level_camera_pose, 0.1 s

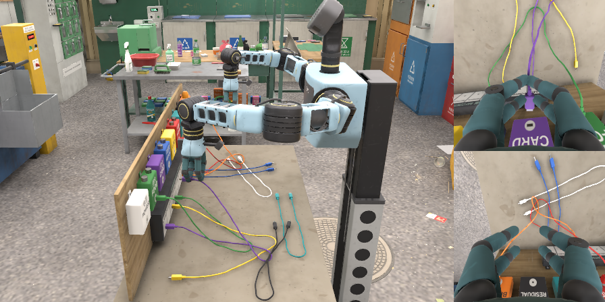R 9 541 1706, -2 100 0, -4 0 -100, 31, tips 19 -24 131, 19 23 131, -19 23 131, -19 -24 131. L -106 579 1122, -1 100 -1, -19 -1 -98, 0, tips 18 1 130, 19 -7 132, -19 -12 130, -19 14 130. Base. Camera 1657, -1 40 92, 100 1 0
R502635677498600500496500400031t500500500i500500500m500500500r500500500 L473645530499600499481499402000t500500500i500500500m500500500r500500500 B500500500

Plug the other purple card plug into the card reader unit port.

R502635676498600500496500400031t500499500 L466646534499600500494500400000t500466470i500549444m500547454r500453455
